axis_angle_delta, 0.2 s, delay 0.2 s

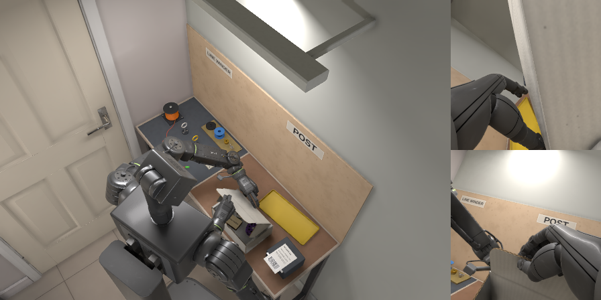R 353 -2 252, 72 38 -57, 67 -18 72, 0, tips 13 36 102, 19 46 104, 6 46 103, -9 36 47, -18 35 43. L 484 -46 98, -5 -43 -90, 36 84 -42, 80, tips 13 8 104, 19 -83 106, 5 -86 106, -8 -33 56, -18 -33 50. Base. Camera -267 -473 1644, 47 35 -81, 59 -81 -1

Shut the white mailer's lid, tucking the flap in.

right position: -0.7 0.3 -1.1; rotation: -0.24 -0.97 -0.02 10.7; thumb: 0.2 2.7 -1.6; index: -0.3 -1.6 -0.7; middle: -0.1 -1.2 -0.6; ring: 0.0 0.0 0.0; little: 0.0 0.0 0.1
left position: 0.1 0.1 -0.1; rotation: -0.80 0.18 0.57 2.3; gripper: 8.0; thumb: 0.0 0.0 0.1; index: 0.0 -0.3 -0.1; middle: 0.0 0.0 0.0; ring: 0.0 0.0 0.0; little: 0.0 0.0 0.0
base: 0.0 0.0 0.0
